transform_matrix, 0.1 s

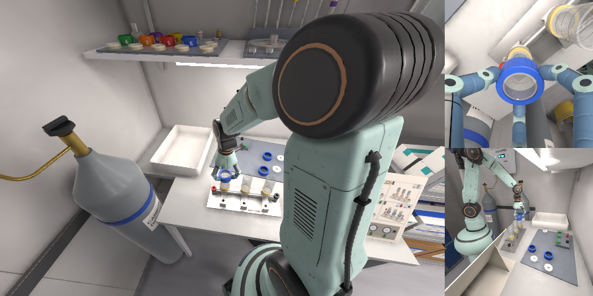R 380 -30 187, 1 1 -100, -94 35 -1, 51, tips 0 -33 146, 31 18 146, -28 17 145. Base. Camera 41 170 724, 63 -35 -69, -48 -87 0
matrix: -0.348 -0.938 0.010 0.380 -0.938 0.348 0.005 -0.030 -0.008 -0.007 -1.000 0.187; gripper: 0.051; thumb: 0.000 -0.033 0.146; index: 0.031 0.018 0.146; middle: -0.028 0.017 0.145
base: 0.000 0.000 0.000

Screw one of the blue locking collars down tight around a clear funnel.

matrix: -0.348 -0.938 0.010 0.379 -0.938 0.348 0.005 -0.030 -0.008 -0.008 -1.000 0.181; gripper: 0.037; thumb: 0.000 -0.001 0.130; index: -0.008 -0.008 0.120; middle: 0.010 -0.004 0.121
